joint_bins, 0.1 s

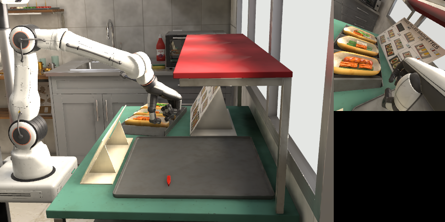R joints 1 0 109 21 57 -81, 580 105 66, 0 1 -100, 70 71 1, 9, tips 24 44 155, 25 89 156, 9 61 106, -14 57 94, -30 56 84. Torso joints 341. Base. Camera 720 -1406 540, -8 96 -27, 100 8 -2

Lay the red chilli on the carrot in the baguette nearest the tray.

137 129 127 127 129 128 17 128 128 128 128 128 128 128 128 128 128 128 128 128 128 128 128 128 128 128
